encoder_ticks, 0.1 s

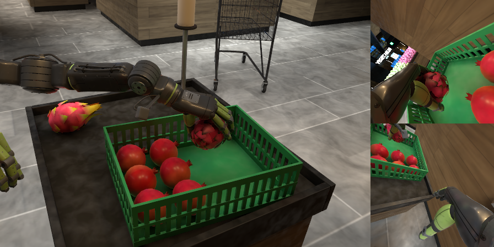R joints 110 14 -86 101 -106 93 -94, 466 30 196, 0 0 -100, 100 0 0, 96, tips 15 -12 123, 21 106 124, 4 106 125, -13 107 122, -28 104 102. L joints 83 26 -58 33 43 -43 5, 790 383 122, 35 25 -90, -94 3 -35, 78, tips 14 3 125, 21 -91 127, 4 -89 126, -13 -91 122, -28 -93 108. Torso joints 216. Camera 908 -287 563, -23 82 -52, 96 29 4
3297,2208,1071,3201,837,3107,980,96,15,-12,123,21,106,124,4,106,125,-13,107,122,-28,104,102,2989,2348,1391,2426,2533,1561,2109,78,14,3,125,21,-91,127,4,-89,126,-13,-91,122,-28,-93,108,216

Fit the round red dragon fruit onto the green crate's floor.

3304,2207,1077,3193,844,3112,973,96,15,-12,123,21,106,124,4,106,125,-13,107,122,-28,104,102,3001,2347,1386,2424,2540,1553,2105,63,11,-31,126,21,-83,129,4,-72,124,-13,-83,122,-26,-92,108,199
